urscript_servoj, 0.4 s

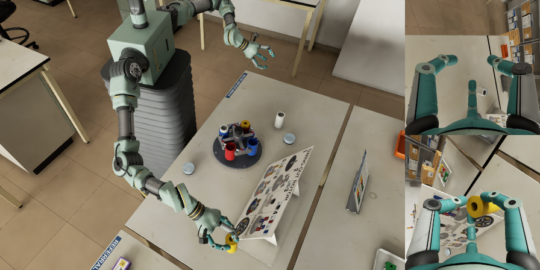R joints 24 54 4 73 -142 64 -26, 600 -642 205, 79 -13 -60, -59 9 -80, 34, tips 0 -20 143, 25 11 145, -26 11 145. L joints 81 64 -101 130 44 -90 -59, 545 337 230, 80 18 -57, 56 13 82, 64, tips 0 40 147, 35 -20 147, -34 -20 147. Torso joints 443. Base. Camera 644 -963 1159, -23 59 -78, 95 31 -4
servoj([0.4271, 0.9435, 0.0706, 1.2821, -2.4849, 1.1097, -0.4561]) # right
rq_move(194) # right
set_thumb([0.000, -0.020, 0.143]) # right
set_index([0.025, 0.011, 0.145]) # right
set_middle([-0.026, 0.011, 0.145]) # right
servoj([1.4098, 1.1213, -1.7622, 2.2622, 0.7686, -1.5644, -1.0303]) # left
rq_move(141) # left
set_thumb([0.000, 0.040, 0.147]) # left
set_index([0.035, -0.020, 0.147]) # left
set_middle([-0.034, -0.020, 0.147]) # left
set_torso([0.443])
set_base([0.000, 0.000, 0.0000])

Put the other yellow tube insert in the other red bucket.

servoj([0.0903, 1.0247, 0.2368, 1.6794, -2.2722, 1.1946, -0.5221]) # right
rq_move(220) # right
set_index([0.014, 0.008, 0.142]) # right
set_middle([-0.015, 0.009, 0.142]) # right
servoj([1.4100, 1.1204, -1.7622, 2.2602, 0.7694, -1.5632, -1.0316]) # left
set_base([0.000, 0.000, 0.0001])
